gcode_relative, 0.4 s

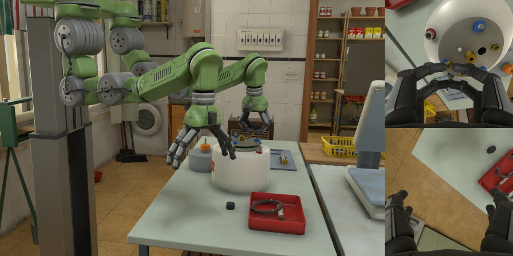R 506 -376 228, 0 1 -100, 76 66 0, 126, tips 19 -85 140, 18 85 140, -18 85 140, -18 -85 140. L 635 71 210, 6 18 -98, -94 34 0, 7, tips 19 12 131, 18 -11 131, -18 -5 131, -18 6 130. Base. Camera 646 -1236 503, -19 96 -21, 98 19 1

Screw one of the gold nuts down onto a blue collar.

T2 G91 G1 X1.5 Y14.1 Z0.3 A0.2 B0.2 C26.3 S0.0
